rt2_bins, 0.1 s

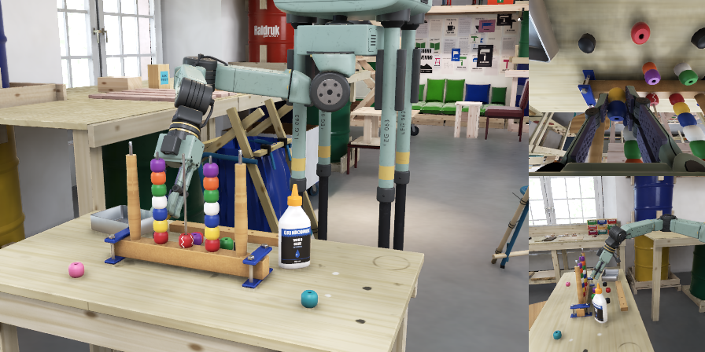R 815 -146 97, 52 2 -85, -4 100 0, 26. Camera 1731 499 414, -88 -41 -23, -42 91 0

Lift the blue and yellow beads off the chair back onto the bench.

0 128 128 113 128 128 128 255
